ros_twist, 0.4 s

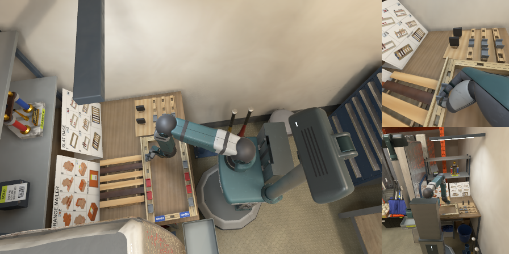R 558 -137 109, 65 41 -64, 8 -87 -48, 0, tips 15 37 124, 16 53 125, 7 44 68. Base. Camera 265 345 1640, 1 -41 -91, -100 5 -3

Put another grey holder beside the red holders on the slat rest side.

twist: {linear: {x: 0.024, y: 0.125, z: -0.029}, angular: {x: 0.21, y: 0.07, z: -0.01}}
gripper: {position: 0.000}
thumb: {thumb_x: 0.000, thumb_y: 0.000, thumb_z: 0.000}
index: {index_x: 0.000, index_y: 0.000, index_z: 0.000}
middle: {middle_x: 0.000, middle_y: 0.000, middle_z: 0.000}
cmd_vel: {linear: {x: 0.000, y: 0.000}, angular: {z: 0.000}}
